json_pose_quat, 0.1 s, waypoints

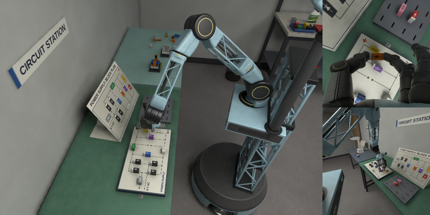R 615 314 95, 31 -41 -86, -76 -65 3, 29, tips 0 -27 175, 30 95 176, 0 25 177, -30 101 174. Camera 243 1141 1127, 23 -68 -70, -94 -35 2
{"arm": {"position": [0.615, 0.314, 0.095], "rotation": [0.126, 0.878, -0.397, 0.236], "gripper": 0.029, "thumb": [0.000, -0.027, 0.175], "index": [0.030, 0.095, 0.176], "middle": [0.000, 0.025, 0.177], "ring": [-0.030, 0.101, 0.174]}}

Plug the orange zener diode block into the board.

{"arm": {"position": [0.594, 0.356, 0.093], "rotation": [0.154, 0.825, -0.498, 0.220], "gripper": 0.014, "thumb": [0.000, 0.003, 0.162], "middle": [0.000, -0.021, 0.153], "ring": [-0.030, 0.108, 0.170]}}
